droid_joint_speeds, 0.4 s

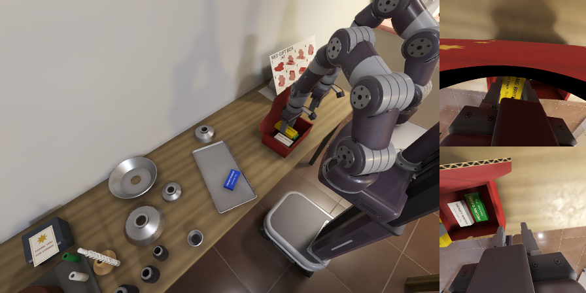R joints 6 18 31 121 0 11 -6, 333 -219 149, 0 0 -100, -1 -100 0, 36. L joints -35 26 38 93 -1 24 29, 359 -18 122, -1 2 -100, -12 -99 -2, 44. Torso joints 779. Base. Camera 111 680 844, 44 -42 -79, -71 -71 -1

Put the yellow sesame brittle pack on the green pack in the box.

[0.00, 0.00, 0.00, 0.00, 0.00, 0.00, 0.01, 0.62, -0.33, 0.62, -0.14, -0.59, -0.03, 0.11, 0.62, 0.58, 0.000, 0.000, 0.000, 0.000]
